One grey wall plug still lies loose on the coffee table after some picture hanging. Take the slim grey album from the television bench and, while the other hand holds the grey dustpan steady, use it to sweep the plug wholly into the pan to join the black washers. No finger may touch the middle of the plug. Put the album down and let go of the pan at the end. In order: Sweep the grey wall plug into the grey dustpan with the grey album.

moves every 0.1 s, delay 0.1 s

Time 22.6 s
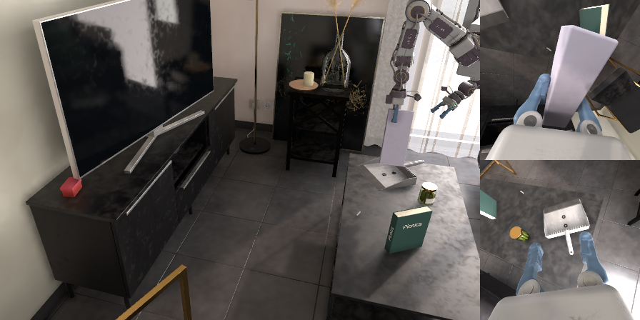C531 R751730733428567482475500597058e839656746 L663697645493596474477474406029e667584656

R500527499e500528500 L500527500e501527500
R500528500e500528500 L500527500e501527500
R500527500e500528500 L500527500e501527500
R500528500e500528500 L500527500e501527500
R499528500e500528500 L500527500e501527500
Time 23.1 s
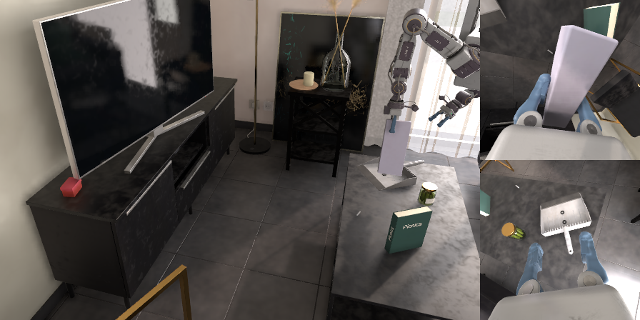C531 R751742733428567482475500597058e839668746 L663709645493596475477474406029e667596656

R500529499e499528500 L500527500e500527501
R500527500e500527500 L500526500e500526501
R500525500e500526500 L500525500e501525500
R500526500e500526500 L500525500e501525500
R500525500e500526501 L500524500e501524499
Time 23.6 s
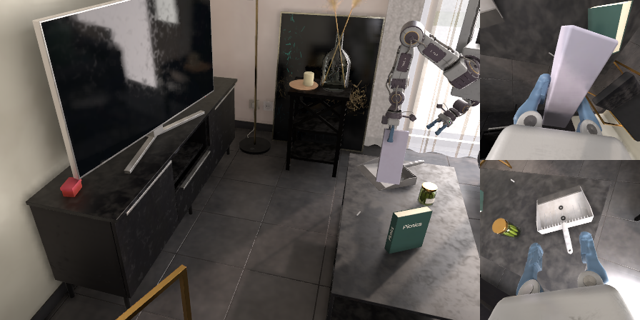C531 R751754733428567482475500597058e839679746 L663721645493596474477474406029e667607656

R500526500e500526500 L500525500e501525500
R499527500e500527500 L500526500e500527500
R500527500e500527500 L500526500e500526500
R500527500e500527500 L500526500e500526500
R500526500e500526500 L500525500e501525500
